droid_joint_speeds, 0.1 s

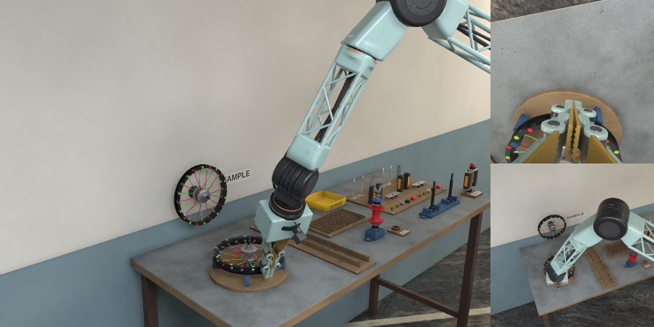R joints -14 57 96 -52 29 -61, 896 89 70, 21 -34 -91, 84 54 0, 0. Torso joints 260. Base. Camera 803 1319 733, 12 -95 -28, -99 -12 0

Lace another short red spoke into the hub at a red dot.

[-0.04, -0.03, 0.03, 0.01, 0.01, 0.03, 1.00, 0.000, 0.000, 0.000, 0.00]
